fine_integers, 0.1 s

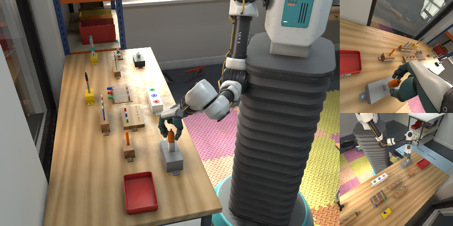R 415 -362 122, 1 0 -100, -20 -98 0, 26, tips 15 26 124, 24 66 126, 6 67 125, -10 41 65, -22 39 59. Base. Camera 1201 -44 804, -76 -31 -57, -37 93 -1
41473,-36211,12209,-31219,3192,-157,2558,1496,2576,12415,2395,6587,12560,604,6681,12516,-1016,4065,6550,-2163,3948,5915,0,0,0

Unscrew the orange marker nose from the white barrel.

41424,-36185,12372,-31110,5008,-11,1760,1492,2834,12416,2396,5990,12561,604,6187,12517,-1021,4083,6550,-2137,3950,5884,6,4,3
